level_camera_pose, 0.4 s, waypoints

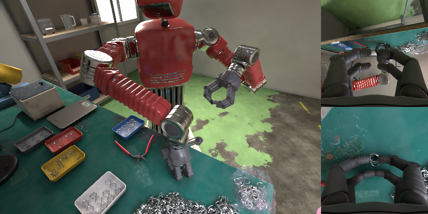R 28 528 335, 0 100 1, 37 1 -93, 16, tips 18 -16 131, 18 16 130, -18 6 130, -18 -7 130. L 186 383 532, -60 67 -44, 59 0 -81, 13, tips 19 15 130, 18 -14 130, -18 -15 130, -18 15 131. Camera 1207, -4 58 81, 100 6 0
R507632334500600501537501407016t500500500i500500500m500500500r500500500 L547596383440567456559500419013t500500500i500500500m500500500r500500500

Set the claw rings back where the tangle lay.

R507631334500600501537501407000t500502499i500496499m500498499r500502499 Lt500501500i500499500
